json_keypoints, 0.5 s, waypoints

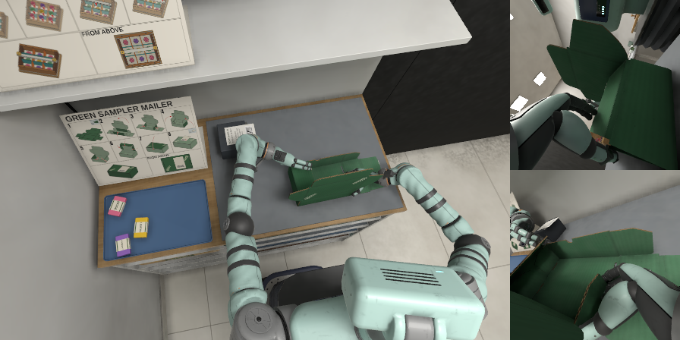R 456 -180 35, -35 86 -38, 89 18 -42, 52, tips 16 -8 102, 13 78 106, 6 36 62. L 546 -14 92, -4 -72 -69, 60 54 -60, 61, tips 12 -5 106, 17 -79 106, 3 -79 105. Base. Camera 164 220 1060, 37 -7 -93, -18 -98 0
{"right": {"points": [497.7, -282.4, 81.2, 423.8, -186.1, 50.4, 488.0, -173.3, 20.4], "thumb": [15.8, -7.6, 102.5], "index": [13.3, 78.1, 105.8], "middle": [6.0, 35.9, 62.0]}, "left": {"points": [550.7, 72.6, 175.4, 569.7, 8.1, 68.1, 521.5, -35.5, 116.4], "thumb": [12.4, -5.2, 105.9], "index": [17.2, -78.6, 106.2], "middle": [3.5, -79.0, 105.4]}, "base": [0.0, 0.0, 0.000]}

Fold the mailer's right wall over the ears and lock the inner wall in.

{"right": {"points": [496.7, -282.2, 73.6, 421.7, -186.3, 43.2, 486.0, -174.3, 10.4], "thumb": [18.4, -5.4, 103.3], "index": [2.2, 81.4, 103.2], "middle": [5.0, 37.1, 62.0]}, "left": {"points": [551.4, 63.0, 178.0, 564.2, 9.1, 67.7, 530.9, -28.2, 97.3], "thumb": [13.4, -19.1, 104.2], "index": [17.3, -65.3, 105.5], "middle": [3.5, -70.5, 104.9]}, "base": [0.1, 0.0, 0.000]}
